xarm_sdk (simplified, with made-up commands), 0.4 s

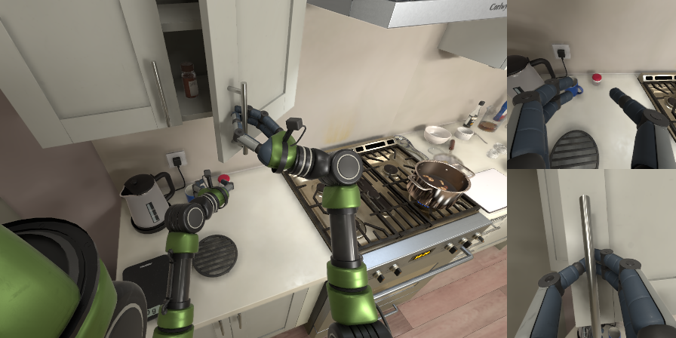R 511 270 652, 22 91 34, 97 -24 0, 0, tips 0 -5 144, 12 3 146, -12 3 146. L 574 417 329, 73 54 -42, 60 -80 0, 53, tips 0 35 145, 12 -35 147, -12 -35 147. Camera 109 39 914, 67 33 -66, 44 -90 0
right.set_servo_cartesian([510.9, 270.0, 652.3, -0.2, -70.0, -103.4])
right.set_gripper_position(0)
right.move_thumb(0.0, -4.6, 143.6)
right.move_index(11.5, 3.0, 145.8)
right.move_middle(-11.5, 3.2, 145.8)
left.set_servo_cartesian([574.3, 417.2, 328.8, 179.6, -65.1, 37.3])
left.set_gripper_position(358)
left.move_thumb(0.0, 35.4, 145.1)
left.move_index(11.5, -34.7, 146.8)
left.move_middle(-11.5, -35.0, 146.8)

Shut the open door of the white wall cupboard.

right.set_servo_cartesian([541.5, 386.9, 652.2, -0.4, -70.0, -120.1])
right.set_gripper_position(1)
right.move_thumb(0.0, -5.5, 143.9)
right.move_index(11.5, 2.5, 145.5)
right.move_middle(-11.5, 3.3, 145.4)
left.set_servo_cartesian([574.2, 416.8, 328.7, 179.6, -65.1, 37.3])
left.set_gripper_position(363)
left.move_thumb(0.0, 35.6, 145.1)
left.move_index(11.5, -35.4, 146.9)
left.move_middle(-11.5, -35.3, 146.8)
